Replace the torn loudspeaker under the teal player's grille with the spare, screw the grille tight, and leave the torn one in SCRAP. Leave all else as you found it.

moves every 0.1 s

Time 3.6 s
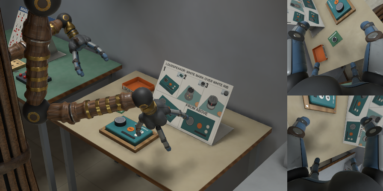C531 R516771648529581551594465502195t500390679i609500679m500609679r391500679e393727615 L430761778552574458443493418195t500610679i610500679m500390679r390500679e324726732

R499499499 L499499499
B503496496
B510487485
B519474471
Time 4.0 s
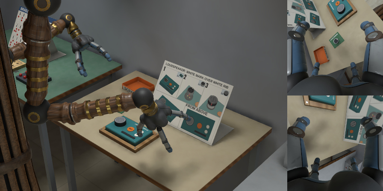C531 R519770643531581549594465499195t500390679i609500679m500609679r391500679e395727614 L437761776551574456441493420195t500610679i610500679m500390679r390500679e329726733

R505503498 B526464460
B530458455
B531457454
B528461458
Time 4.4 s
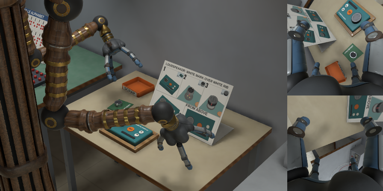C531 R542772615536581545593466486195t500390679i609500679m500609679r391500679e412727605 L479762758543575450430493429195t500610679i610500679m500390679r390500679e361726732

B521470467
B512483479
hold
hold
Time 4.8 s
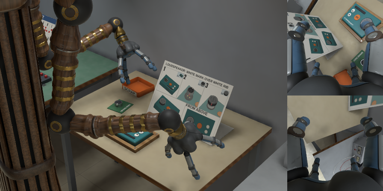C531 R546771604539581544592466482195t500390679i609500679m500609679r391500679e418727599 L490761750541575448427493432195t500610679i610500679m500390679r390500679e377726728

hold
hold
hold
hold
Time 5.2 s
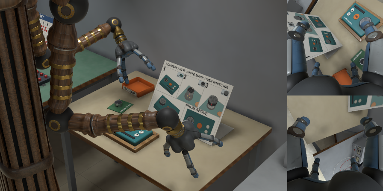C531 R546771605539581543592465482195t500390679i609500679m500609679r391500679e418727600 L490762751541574447427493432195t500610679i610500679m500390679r390500679e376726730

hold
hold
hold
hold
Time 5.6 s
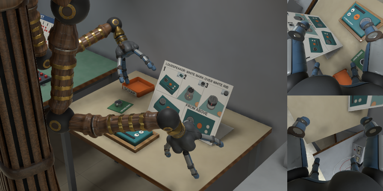C531 R546771605539581543592465482195t500390679i609500679m500609679r391500679e418727599 L490761751541574448427493432195t500610679i610500679m500390679r390500679e377726729

hold
Le504501497
Le508502492
Le508501492
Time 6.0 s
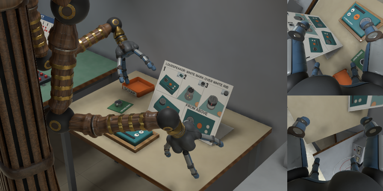C531 R546771605539581543592465482195t500390679i609500679m500609679r391500679e418727600 L490761751541574447427493432195t500610679i610500679m500390679r390500679e378727727

hold
Le506501495
hold
Le506501495
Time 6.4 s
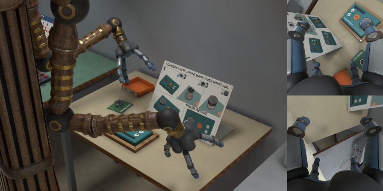C531 R546771605539581543592465482195t500390679i609500679m500609679r391500679e418727600 L490761751541574447427493432195t500610679i610500679m500390679r390500679e381727724

hold
Le505500496
hold
Le504500497
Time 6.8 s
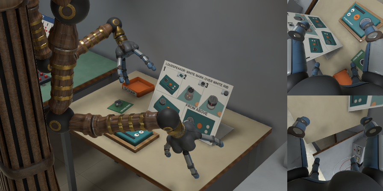C531 R546771605539581543592465482195t500390679i609500679m500609679r391500679e418727599 L490761751541574447427493432195t500610679i610500679m500390679r390500679e382727722

hold
Le504500497
hold
hold
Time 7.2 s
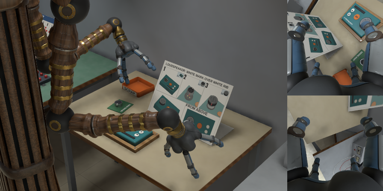C531 R546771605539581543592465482195t500390679i609500679m500609679r391500679e418727600 L490761751541574448427493432195t500610679i610500679m500390679r390500679e384727720

Le504500497
hold
hold
Le504500498
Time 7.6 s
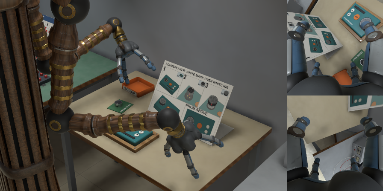C531 R546771605539581543592465482195t500390679i609500679m500609679r391500679e418727600 L490761751541574447427493432195t500610679i610500679m500390679r390500679e385727719

hold
hold
hold
Le504500498
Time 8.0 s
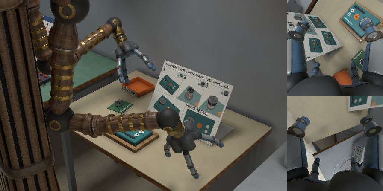C531 R546771605539581543592465482195t500390679i609500679m500609679r391500679e418727600 L490761751541574448427493432195t500610679i610500679m500390679r390500679e385727718

hold
hold
Le504500498
hold
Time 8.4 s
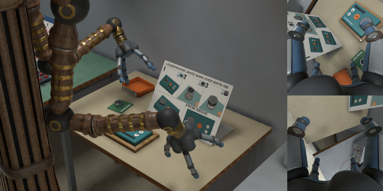C531 R546771605539581543592465482195t500390679i609500679m500609679r391500679e418727600 L490761751541574447427493432195t500610679i610500679m500390679r390500679e387727717

hold
hold
Re500500494
Re499499490
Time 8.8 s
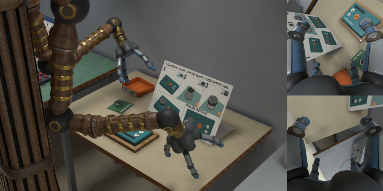C531 R546771605539581543592466482195t500390679i609500679m500609679r391500679e418727598 L490761751541574448427493432195t500610679i610500679m500390679r390500679e387728717

hold
Re499499491
hold
Re499499490
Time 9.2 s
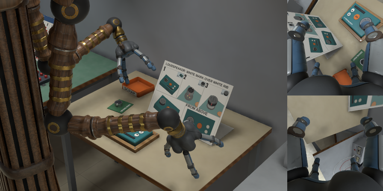C531 R546771605539581543592466482195t500390679i609500679m500609679r391500679e417727595 L490761751541574448427493432195t500610679i610500679m500390679r390500679e387727717

Re498499489
R496500504500501500500t500504500i496500500m500496500r504500500 L496500500501499500500t500496500i496500500m500504500r504500500
R488502516499505500500t500509500i491500500m500491500r509500500e481495491 L488503501504497502500t500490500i490500500m500510500r510500500
R478504529498508501500t500511500i489500500m500489500r511500500e467490483 L479505501506495503500t500489500i488500500m500512500r512500500
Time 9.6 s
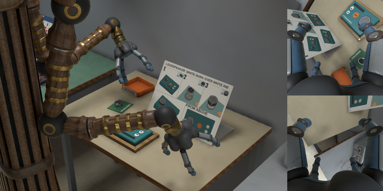C531 R543772610540582540591466478185t500398679i602500679m500602679r398500679e413726591 L487763751541577452429494430184t500602679i602500679m500398679r398500679e385728715

R469505538498511501500t500509500i489500500m500489500r511500500e461486478 L475506501507494503500t500491500i489500500m500511500r511500500
R466506543498513500500t500507500i489500500m500489500r511500500e462485481 L473507502508494504500t500494500i489500500m500511500r511500500
R464507548499513501500t500505500i489500500m500489500r511500500e467486487 L470509503510493505500t500495500i489500500m500511500r511500500
R463508552500513502500t500506500i489500500m500489500r511500500e474488491 L466511503511491505500t500494500i489500500m500511500r511500500e471501473
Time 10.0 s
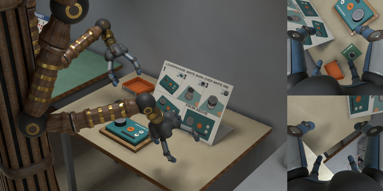C531 R528775629545584530586467461161t500407679i588500679m500588679r412500679e397719583 L474766753541585467437500422161t500593679i588500679m500412679r412500679e377729705

R462508552503513503500t500507500i489500500m500489500r511500500e481491493 L464512503512490504500t500493500i489500500m500511500r511500500
R462508551507512505500t500508500i489500500m500489500r511500500e485493497 L461512503513490504500t500492500i489500500m500511500r511500500
R462508550510511507500t500508500i489500500m500489500r511500500e490495500 L461511502513490504500t500492500i488500500m500512500r511500500
R462508550512510509500t500508500i489500500m500489500r511500500e495497498 L463511502512490503500t500491500i488500500m500512500r512500500
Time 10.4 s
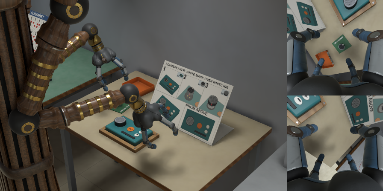C531 R512779652544585530579480442137t500417679i574500679m500575679r425500679e390716582 L458772756539591490449512415137t500583679i574500679m500426679r426500679e362728691

R462509550512509512500t500509500i489500500m500489500r511500500e502501498 L464512502512490502500t500491500i488500500m500512500r512500500
R463509550510509513500t500509500i490500500m500490500r510500500e507504501 L464512502513489502500t500491500i488500500m500512500r512500500
R464508550506511514500t500509500i495500500m500495500r505500500e516508505 L464512501513489502500t500491500i488500500m500512500r512500500e459484469
R464508551501511516500t500510500i496500500m500496500r504500500e531514507 L464513501513490501500t500490500i488500500m500512500r512500500e457481473
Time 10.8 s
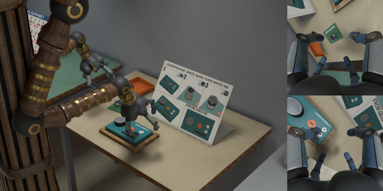C531 R495783675532589534570502429116t500429679i564500679m500565679r435500679e393718583 L442777758537592513462527411110t500571679i559500679m500441679r441500679e346722676

R464507552496511518500t500501499i496500499m500496499r504500499e542519519 L465512502512490500500t500488500i488500500m500512500r512500500e460479474
R465508551491512518500t500501500i499500500m500499500r501500500e548521533 L467511502511490499500t500488500i488500500m500512500r512500500e466479475
R470507544488512516500t500505500 L474509502509493499500t500488500i494500500m500506500r506500500
R476506537488510514500t500509499i490500498m500490498r510500498 L482507501507495500500t500487500i496500500m500504500r504500500
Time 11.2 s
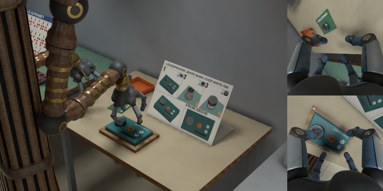C531 R480787696515598517554506416108t500435679i562500679m500563679r437500679e412726594 L429782760535589531473541413082t500555679i547500679m500453679r452500679e331714666

R478506534489509513500t500501500i500500499m500500499r500500499 L487505500506496500500t500498499i496500499m500504499r504500499e486490491
R481509530489508511500t500501500i502500500m500502500r498500500 L489504499505497499500t500498500i499500500m500501500r501500500e486491494
R484513525491506510500 L489503499504497499500t500495500r501500500e491492492
R489512515494504507500 L491503499503497500500t500490497i489500496m500511496r511500496
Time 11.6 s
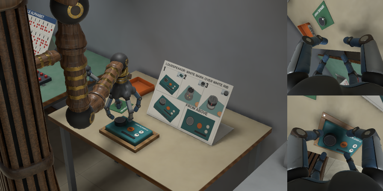C531 R472792708502600500544499410105t500437679i562500679m500562679r438500679e436729608 L424784761534586538478546414074t500548679i545500679m500455679r455500679e326710662

R496508504 L494502499502498500500t500499500i501500500m500499500r500500499
R499504499 Lt500500501i503500501m500497501r497500501
L498499498
hold
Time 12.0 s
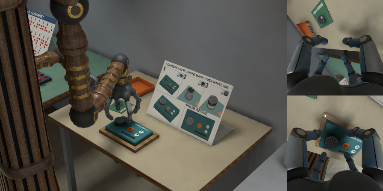C531 R471793708500600499543499410105t500437679i562500679m500562679r438500679e439729610 L423784761533586539479547414072t500546679i545500679m500454679r455500679e326709661

Lt500499500
hold
hold
R500499499
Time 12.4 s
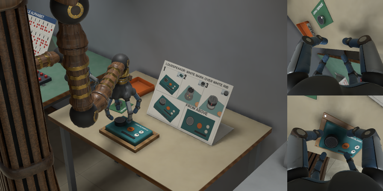C531 R471794708500600500543500410105t500437679i562500679m500562679r438500679e439729610 L423784761533586539479547414072t500546679i546500679m500454679r454500679e326709661

R500498498 L500499498
hold
hold
R495506499500499500500t500501500i499500500m500499500r501500500
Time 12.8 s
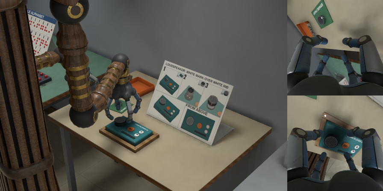C531 R471793708500600500543500410105t500437679i562500679m500562679r438500679e439729610 L423784761533586539479547414072t500546679i546500679m500454679r454500679e326709661

R490513499500498500500t500507500i494500500m500494500r506500500
R489516498t500512500i488500500m500488500r512500500
R492515499501499500500t500512500i488500500m500488500r512500500
R496512499501499500500t500512500i488500500m500488500r512500500
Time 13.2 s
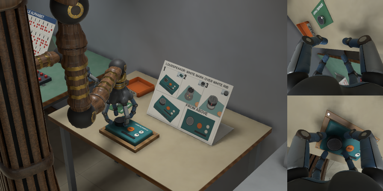C531 R467801708500600500545500411081t500450679i551500679m500551679r449500679e437729609 L423784761533586539479547414072t500546679i546500679m500454679r454500679e326709661

R498508499t500512500i488500500m500488500r512500500
R499505499t500512500i488500500m500488500r512500500
R500502499t500507500i489500500m500489500r511500500
R500500499t500506498i491500497m500491497r509500497
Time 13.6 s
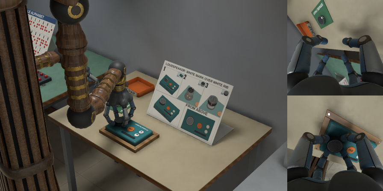C531 R467803708500600500546500411056t500462679i538500679m500538679r462500679e437729609 L423784761533586539479547414072t500546679i546500679m500454679r454500679e326709661

Rt500514493i481500491m500481491r519500491
Rt500522490i472500485m500472485r529500485
hold
Rt500522489i470500484m500471484r530500484
hold
Rm500471485
hold
R500497499
Rm500470484r531499484
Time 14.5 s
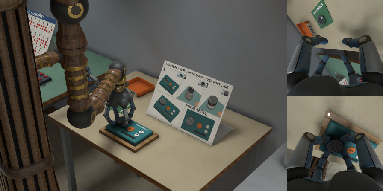C531 R467803708500600500546500411052t500464678i536500677m500536677r464500677e437729609 L423784761533586539479547414072t500546679i546500679m500454679r454500679e326709661

R500497498
hold
R499497499
hold
R499498499500494500500t500520490i472499486m499472486r528499486
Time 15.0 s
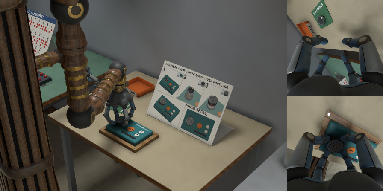C531 R467803708500600500546500411052t500464678i536500677m500536677r464500677e437729608 L423784761533586539479547414072t500546679i546500679m500454679r454500679e326709661

R499498499500482500500t500519491i474499487m499474487r526499487
R500497499500470499500t500518492i476499488m500476488r525500488
R500497499500461499500t500517492i477498489m501477489r524500488
R500497499500456500500t500516493i478498490r523500489
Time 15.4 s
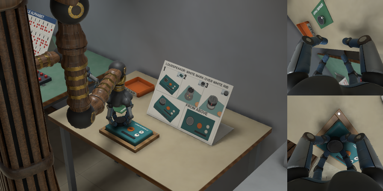C531 R467803708500600500578500438052t500464678i536501677m500536677r464500677e437729608 L423784761533586539479547414072t500546679i546500679m500454679r454500679e326709661

R500498499500454500500m500478490
R499498499500454499500
R499497499500454499500i479499490r522500490
R500497499500454500500
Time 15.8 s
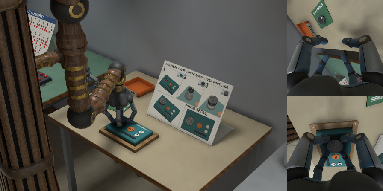C531 R467803708500600500600500504052t500464678i536500677m500536677r463500678e437729608 L423784761533586539479547414072t500546679i546500679m500454679r454500679e326709661

R500497499500454500500
R500498499500453500500t500515493m500479490r521500490
R499498499500453499500i480498491m500480491
R499498499500454499500
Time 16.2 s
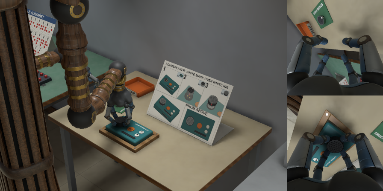C531 R467803708500600500573500569053t500464678i536500677m500536677r463500678e437729608 L423784761533586539479547414072t500546679i546500679m500454679r454500679e326709661

R500497499500454500500
R500497499500454500500
R500498499500454500500
R499498498500454500500
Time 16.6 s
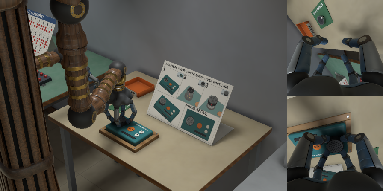C531 R467802708500600500510500599053t500464678i536500678m500536677r463500678e438729608 L423784761533586539479547414072t500546679i546500679m500454679r454500679e326709661

R499497498500454500500
R500498499500454500500
R500498499500454500500
R500497499500454500500
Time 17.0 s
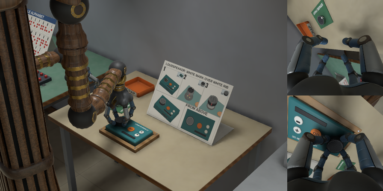C531 R467802708500600500443500582053t500464678i536500678m500536677r463500678e438729608 L423784761533586539479547414072t500546679i546500679m500454679r454500679e326709661

R499497499501454500500
R499498499501454500500
R499498499500453499500
R500497499500453499500
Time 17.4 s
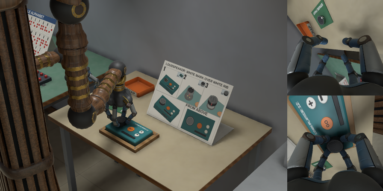C531 R467802708500600500403500524053t500464678i536500678m500536677r463500678e438729608 L423784761533586539479547414072t500546679i546500679m500454679r454500679e326709661

R500497499500454500500
R499498499500454500500
R499498499500456500500
R499497499500462500500
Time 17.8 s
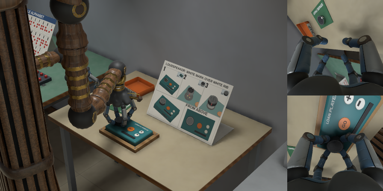C531 R467802708500600500410500456053t500464678i536500678m500536677r463500678e438729608 L423784761533586539479547414072t500546679i546500679m500454679r454500679e326709661

R500497499500469500500
R500498499500480500500
R500498498500489500500
hold
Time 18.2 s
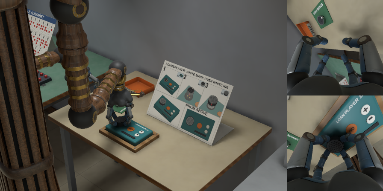C531 R467802708500600500430500428053t500464678i536500678m500536677r463500678e438729608 L423784761533586539479547414072t500546679i546500679m500454679r454500679e326709661

hold
Rt500514494i482497492m501482492r519500492
Rt500506498i492499497m500491497r509500497
R499498499500501500500t500499500i500501500m499500500r500499500
R499498499500503500500i501500500m500501500r499500500
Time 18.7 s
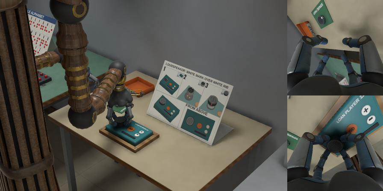C531 R467802708500600500430500428055t500463678i537500678m500537678r462500678e438729608 L423784761533586539479547414072t500546679i546500679m500454679r454500679e326709661

R499498499500509500500t500499500i501500500m500501500r499500500
R499498499500518500500t500499499i502500499m500502499r498500499
R500498499500531500500t500497499i503500499m500503499r497500499
R500499499500542500500t500497500m500503500
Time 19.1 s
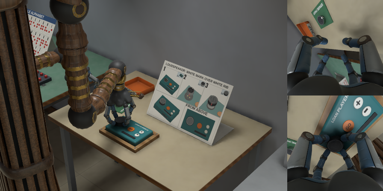C531 R467802708500600500413500451060t500460678i540500678m500540677r460500678e438729608 L423784761533586539479547414072t500546679i546500679m500454679r454500679e326709661

R499500499500546500500t500497501i503500501r498500501
R499500499500547500500t500498501i503500501m500502501r498500501
R500500499500547500500t500498501m500502501r498500501
R500500499500546500500
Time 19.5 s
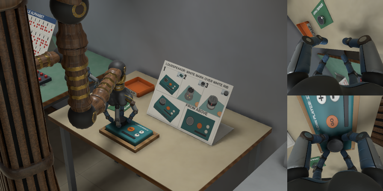C531 R467802708500600500402500521065t500457679i543500678m500542678r457500678e438729608 L423784761533586539479547414072t500546679i546500679m500454679r454500679e326709661

R500499499500546500500t500499500m500502500
R500499499500547500500r499500500
R499499499500547500500m500501500
R499500499500546500500
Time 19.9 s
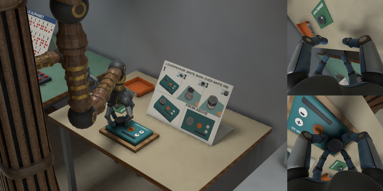C531 R467802708500600500440500580068t500456679i543500678m500544678r456500679e438729608 L423784761533586539479547414072t500546679i546500679m500454679r454500679e326709661

R499500499500546500500
R500499499500546500500
R500499499500546500500
R500499499501547500500
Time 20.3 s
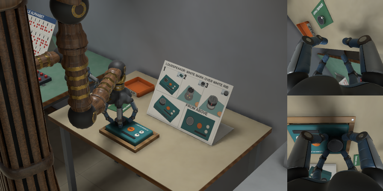C531 R467802708500600500508500600068t500456679i543500678m500544679r456500679e438729608 L423784761533586539479547414072t500546679i546500679m500454679r454500679e326709661

R499499499501547500500
R499499499500546500500
R500500499500546500500
R500500499500547500500
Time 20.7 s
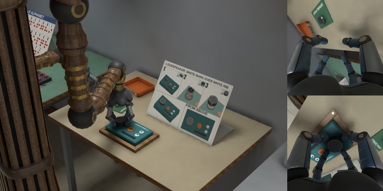C531 R467802708501600500572500570068t500456679i543500678m500544679r456500679e438729608 L423784761533586539479547414072t500546679i546500679m500454679r454500679e326709661

R500499499501547501500
R500499499501546500500
R499500499500546500500
R499500499500546500500
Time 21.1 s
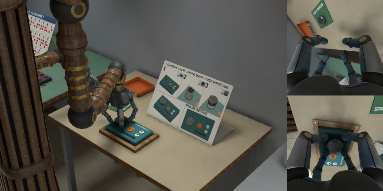C531 R467802708500600500600500505068t500456679i543500678m500544679r456500679e438729608 L423784761533586539479547414072t500546679i546500679m500454679r454500679e326709661

R500499499500546500500
R500499499500546500500
R499499499500546500500
R499499498500542500500
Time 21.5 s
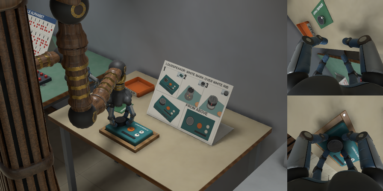C531 R467802708500600499579500438068t500456679i543500678m500544679r456500679e438729609 L423784761533586539479547414072t500546679i546500679m500454679r454500679e326709661

R500499498501536500500
R500500499501526500500
R500500499500515500500
R500499499500507499500
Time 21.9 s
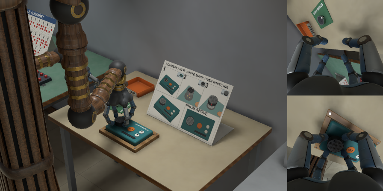C531 R467802708500600500547500412068t500456679i543500678m500544679r456500679e438729608 L423784761533586539479547414072t500546679i546500679m500454679r454500679e326709661

hold
hold
hold
hold
R499500500
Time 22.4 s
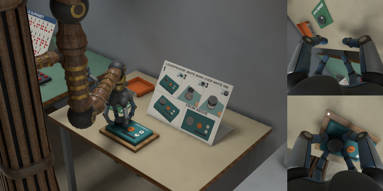C531 R467802708500600500546500411068t500456679i543500678m500544679r456500679e437729608 L423784761533586539479547414072t500546679i546500679m500454679r454500679e326709661

R499501500
hold
hold
Rt500501500
R500500499500499500500t500505500i496500500m500496500r504500500
